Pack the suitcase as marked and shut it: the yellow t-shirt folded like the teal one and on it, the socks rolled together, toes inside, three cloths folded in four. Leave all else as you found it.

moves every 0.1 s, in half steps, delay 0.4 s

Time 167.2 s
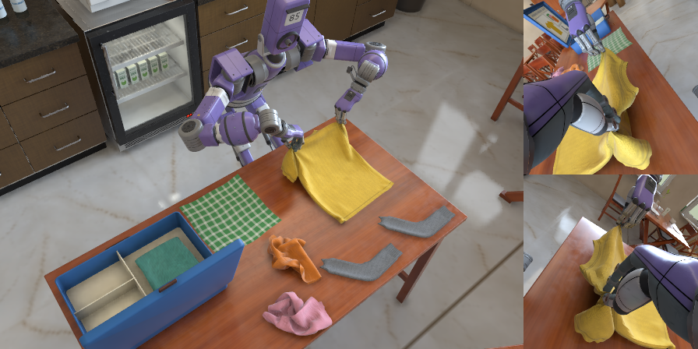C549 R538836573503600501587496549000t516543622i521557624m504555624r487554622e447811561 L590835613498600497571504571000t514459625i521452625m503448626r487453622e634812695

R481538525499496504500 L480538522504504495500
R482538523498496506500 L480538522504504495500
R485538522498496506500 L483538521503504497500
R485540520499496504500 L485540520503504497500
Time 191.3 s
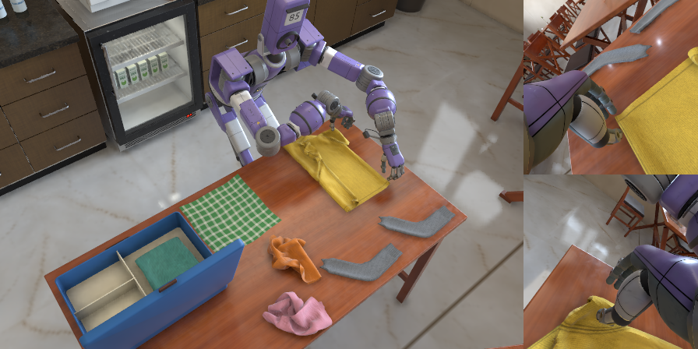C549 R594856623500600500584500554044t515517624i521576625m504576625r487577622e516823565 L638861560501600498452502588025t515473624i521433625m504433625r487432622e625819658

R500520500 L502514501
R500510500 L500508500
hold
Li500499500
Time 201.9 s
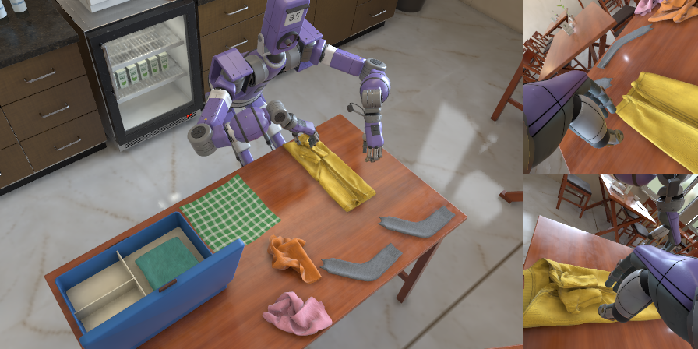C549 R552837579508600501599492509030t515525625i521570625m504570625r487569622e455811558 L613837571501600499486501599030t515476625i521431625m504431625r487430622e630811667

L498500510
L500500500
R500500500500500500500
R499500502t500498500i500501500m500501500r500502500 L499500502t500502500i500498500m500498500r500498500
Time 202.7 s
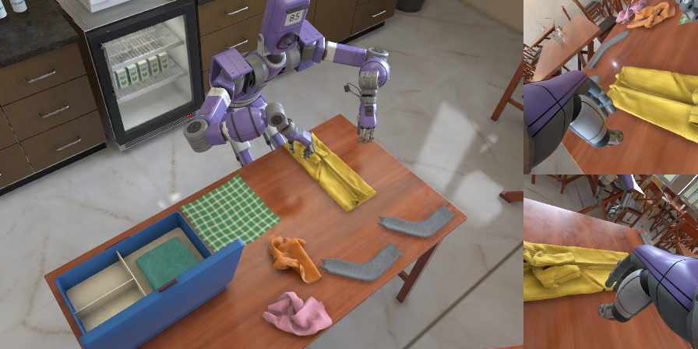C549 R547834566500600499600500495031t515524625i521570625m504570625r487570622e453809558 L609834588500600500496500600030t515476625i521430625m504430625r487430622e633810679

R485518543500478500500 L453512546500532500500
R485520543500476500500 L453514546500532500500
R485518542500476500500 L454516544500532500500
R486520540502476501500 L453518541502532501500
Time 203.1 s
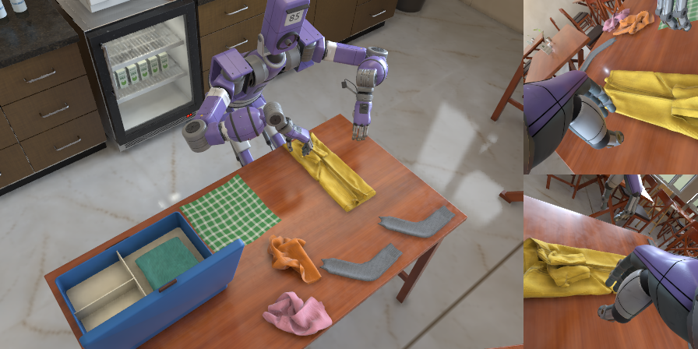C549 R546836571500600499600500505034t515523625i521571625m504571626r487572622e452810559 L603835593500600499510501600034t515478625i521429625m504429625r487428622e633810682

R486522540502476501500 L452518543502532501500
R486522540502478501500e494502504 L453520541500532500500e499502519
R489522539500478500500 L453524541500532500500
R489522537500480500500 L454526540502532501500
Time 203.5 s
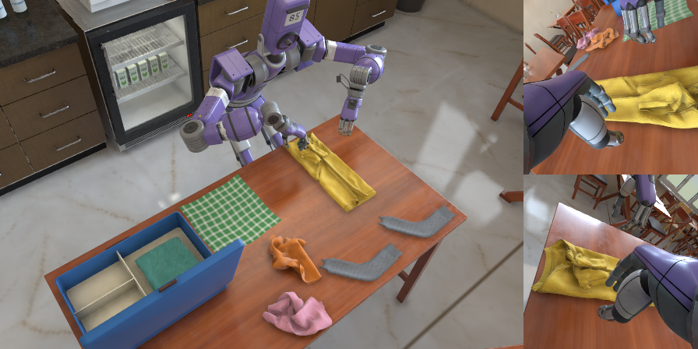C549 R542841582500600499597500526034t515523625i521571625m504571626r487572622e449812560 L592838604500600499537501593034t515478625i521429625m504429625r487428622e634813690

R489524539500480500500 L452532539502532501500
R490524535500480500500 L453534537500530500500
R492520529500482500500 L461530532500526500500
R495516522502488501500 L472522521502520501500
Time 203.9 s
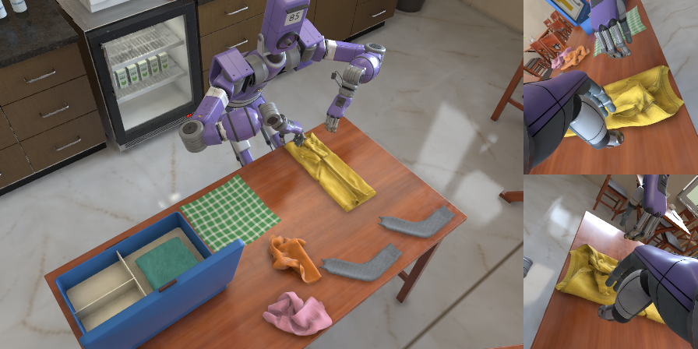C549 R539846590500600499591500541034t515523625i521571625m504571626r487572622e448814561 L581843613501600499558500581034t515478625i521429625m504429625r487428622e633815693

R497508512502494501500 L485512511
hold
L500500500500500500500
R500500500500500500500
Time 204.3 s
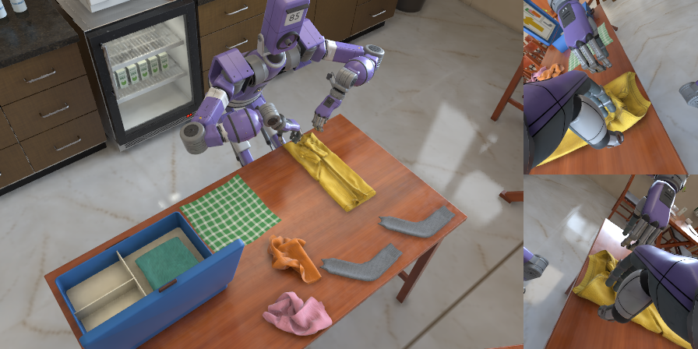C549 R537850597500600499585500552034t515523625i521571625m504571626r487572622e448816561 L573850620501600499573500568034t515478625i521429625m504429625r487428622e633818694

R502502501t500501500i500498500m500498500r500498500 L500502500t500498500i500502500m500502500r500502500
R502512505501500498500t500505499 L496512499499500502500t500495499m500501500
R503526510501500496500t500501500i500499500 L490526498497500503500t500498500
R502538512502500494500i500499500 L487538499496500505500m500501500
R501544513505500493500 L487544499495500507500
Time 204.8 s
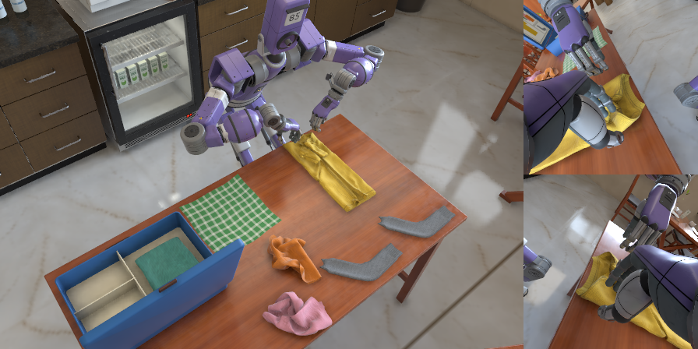C549 R537850597500600500585500553034t515523625i521571625m504571626r487572622e449816561 L572850620500600500574500567034t515478625i521429625m504429625r487428622e633818694

R503542510504500495500 L490542498496500505500
R502536505501500496500 L494536500497500503500
R501532503501500496500 L496532499497500503500
R501528503501500496500 L498528499497500503500
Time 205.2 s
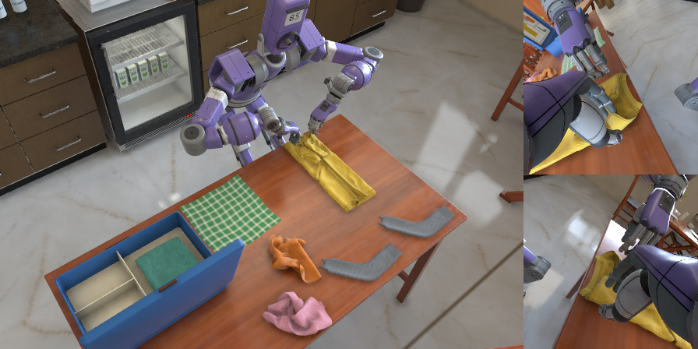C549 R538857599503600501585496553030t515525624i521570625m504569626r487570622e447818562 L570857620498600498574503567030t515475624i521431625m504430625r487430622e632821695

R500522500 L500520500
R500514500501500498500 L500514500497500501500e500498506
hold
hold
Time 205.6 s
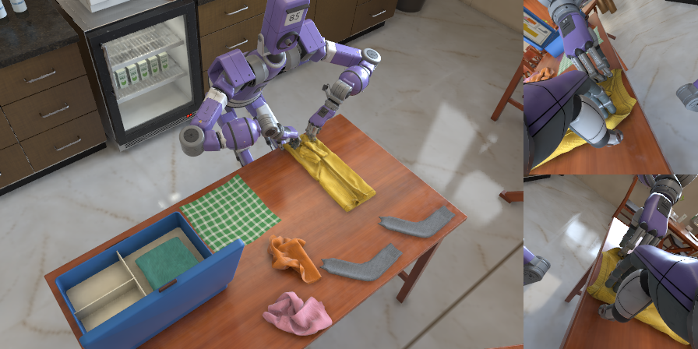C549 R538864601506600503584493553030t515524625i521569625m504569626r487570622e445822564 L568864620495600495574507567030t515475625i521431625m504431625r487430622e631825698

hold
Rt500502500i500499500m500499500r500499500 Lt500499500i500501500r500501500
Rt500505500i500496500m500495500r500495500 Lt500495500i500505500m500504500r500505500
Ri500496500
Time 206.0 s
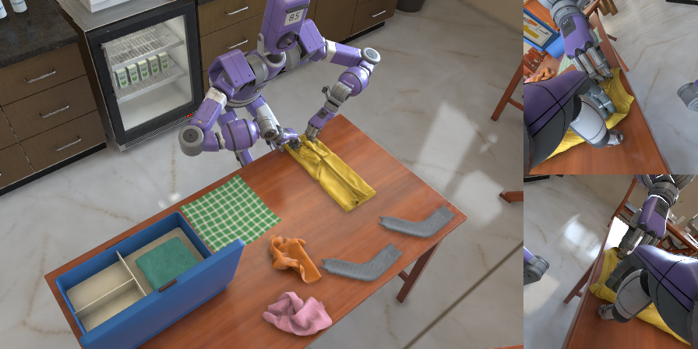C549 R539866601508600504584491553030t515524624i521569625m504569625r487570622e445823564 L568866620494600493574509567030t515476624i521431625m504431625r487430622e630826699

Rt500506500i500495500m500495500r500495500 Lt500494500i500505500m500504500r500505500
Rt500506500i500495500m500495500r500495500 Lt500494500i500505500m500504500r500505500
Rt500506500i500495500m500495500r500495500 Lt500494500i500505500m500504500r500505500
Rt500506499i500495500m500495500r500495500 Lt500494499i500505500m500505500r500505500
Rt500507499i500495500m500495500r500495500 Lt500493499i500506500m500505500r500505500
Rt500506500i500495500m500495500r500495500 Lt500494499i500506500m500505500r500505500
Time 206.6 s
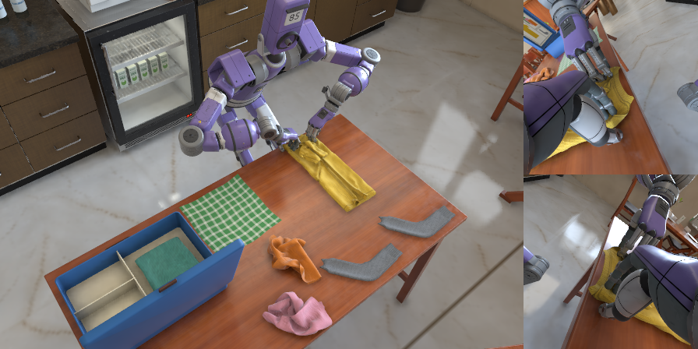C549 R539866601508600504584492553024t515526625i521565625m504565625r487565622e445823564 L568866620494600494574509567023t515473625i521435625m504435625r487435622e630826699

Ri500494500m501500500r500495500 Lt500496500i500506500m500505500r500505500
Rt500505500i500493500m500501500r500495500 Lt500496500i500506499m500505500r500506500
Rt500507499i500493499r500495500 Li500507499m501505500r500506500
Rt500507499r500494500 Lt500495500i500507499m501506500r500506500
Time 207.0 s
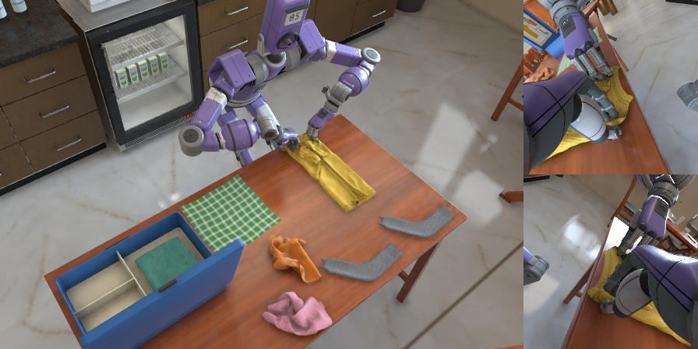C549 R539866601508600504584491553013t515533624i521560626m504561625r487559622e445823564 L568866620494600493574509567012t515467624i521441626m504439625r487441622e630826699

R498508499t500507499i500497498r500494500 Lt500495500m500506500r500506499
Rt500506500 Lt500493499i500506498m500501499
Rt500507499 Li500504499m500502499
Lt501489497i499507498m500503499
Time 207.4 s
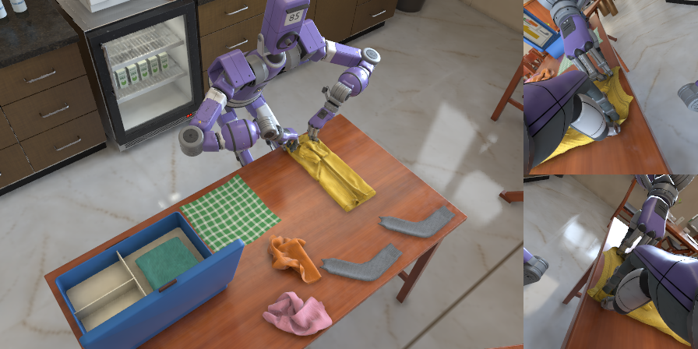C549 R539866601509600504584491553007t515537625i521556627m504561625r487553622e444823564 L568866619494600493574509567003t515463625i521447626m504443626r487447622e630826699

Rt501506498i499495499m500499500r501504499 Lt501484494i498510496m500505498
Rt502511496i499492498m500497499 Lt502481493i498512495m500506498
Rt502516493i499489496m500495498
hold
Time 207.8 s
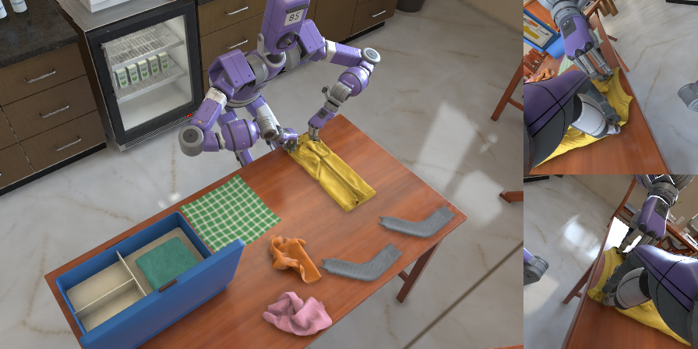C549 R539866601508600504584491553002t514541625i522556626m504561625r487548622e444823564 L568866619494600493574509567001t515463626i522449626m504446625r487452621e630826699

Rt502515494
hold
hold
hold
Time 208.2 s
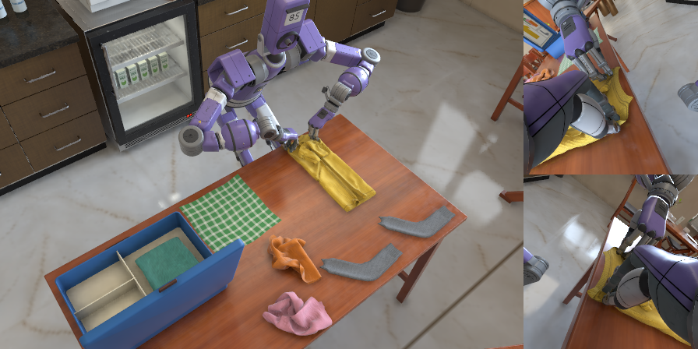C549 R539866601508600504584491553000t514542624i521556626m504559624r488551621e444823564 L568866619494600493574509567000t515462625i521448626m503447625r487453621e630826699

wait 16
R499492497 L502490501
R499474497499502502500 L504474500502498501500
R504458495500504500500 L506458496500496500500m501504498
R507446494500504500500e506474490 L505448493500496500500
R507444492500504500500 L506446491500496500500
R508444490500504500500 L509448489500496500500
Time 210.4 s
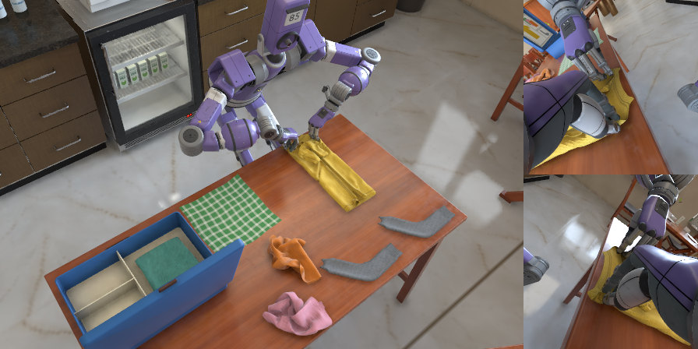C549 R539864600508600504585492553000t515542624i522555626m504558624r488551621e445822564 L569864619494600494573509567000t515462625i521448626m503448625r487453621e631825699

R509448489502504501500 L510452487502496501500
R510452485500506500500 L510452485500494500500
R514452482500506500500 L511454483500494500500
R515452478500506500500 L515456480500492500500
